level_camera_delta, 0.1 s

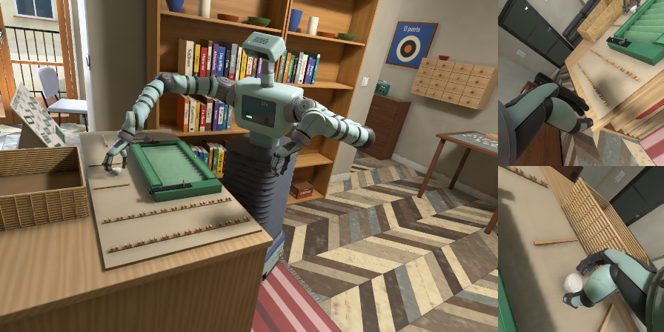R -458 559 1080, 1 100 0, -58 1 -82, 46, tips 13 10 104, 20 68 105, 5 68 105. L 158 410 904, 0 100 0, 82 0 57, 12, tips 12 -27 104, 20 -51 105, 6 -52 105. Base. Camera 600, 5 40 91, 99 -13 0

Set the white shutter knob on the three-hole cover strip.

R500506500500500500501t500500500i500500500m500500500 L500500500500500500499t500500500i500500500m500500500 B500500500
